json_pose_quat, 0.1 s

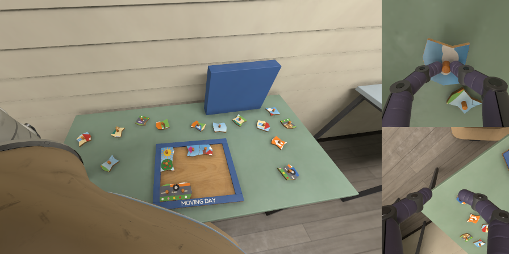R 320 -289 327, 0 0 -100, 0 100 0, 33, tips 0 -25 146, 0 25 146. L 28 560 67, 0 1 -100, 74 68 0, 7, tips 0 13 147, 0 -11 147. Base. Head 31 52. Camera 82 41 629, 53 32 -78, 52 -85 0
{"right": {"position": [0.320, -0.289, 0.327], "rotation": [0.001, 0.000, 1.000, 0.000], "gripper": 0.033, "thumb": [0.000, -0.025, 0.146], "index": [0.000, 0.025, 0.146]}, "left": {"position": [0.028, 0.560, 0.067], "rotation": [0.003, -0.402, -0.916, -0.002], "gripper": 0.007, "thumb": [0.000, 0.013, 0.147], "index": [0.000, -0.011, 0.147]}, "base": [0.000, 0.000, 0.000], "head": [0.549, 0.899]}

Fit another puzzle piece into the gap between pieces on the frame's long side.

{"right": {"position": [0.320, -0.289, 0.326], "rotation": [0.000, 0.000, 1.000, 0.001], "gripper": 0.034, "index": [0.000, 0.025, 0.147]}, "left": {"position": [0.077, 0.513, 0.072], "rotation": [0.000, -0.399, -0.917, -0.001], "gripper": 0.000, "thumb": [0.000, 0.007, 0.144], "index": [0.000, -0.001, 0.144]}, "head": [0.548, 0.899]}
